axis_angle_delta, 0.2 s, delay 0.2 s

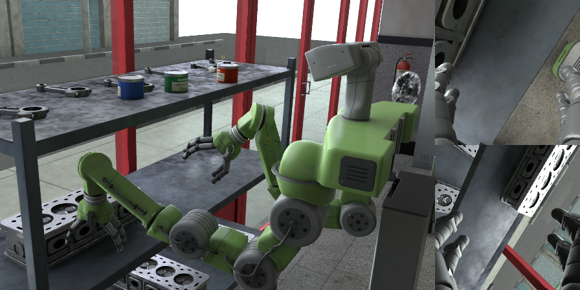R 512 -103 1356, 70 16 -69, 55 49 68, 110, tips 18 -64 147, 18 62 147, -18 62 147, -18 -62 147. L 658 219 1197, 19 -17 -97, -90 -43 -11, 126, tips 18 74 147, 18 -74 147, -18 -74 147, -18 74 147. Camera -185 1065 1861, 46 -83 -31, -87 -49 3

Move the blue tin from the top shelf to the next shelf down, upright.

right position: 0.7 3.8 9.6; rotation: -0.59 -0.62 0.52 17.7; gripper: 11.3; thumb: 0.0 0.0 0.0; index: 0.0 0.1 0.0; middle: 0.0 0.1 0.0; ring: 0.0 -0.1 0.0
left position: 0.0 0.0 0.0; rotation: -0.47 -0.87 -0.18 0.1
